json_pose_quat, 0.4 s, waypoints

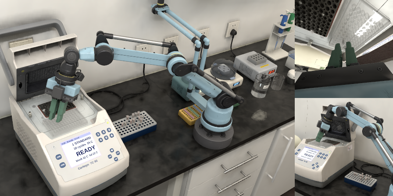R 586 -170 210, 36 15 -92, -64 75 -13, 15. Camera 894 723 1007, -48 -64 -60, -83 55 8
{"arm": {"position": [0.586, -0.170, 0.210], "rotation": [0.201, -0.351, 0.914, 0.004], "gripper": 0.015}}

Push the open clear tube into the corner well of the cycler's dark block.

{"arm": {"gripper": 0.009}}
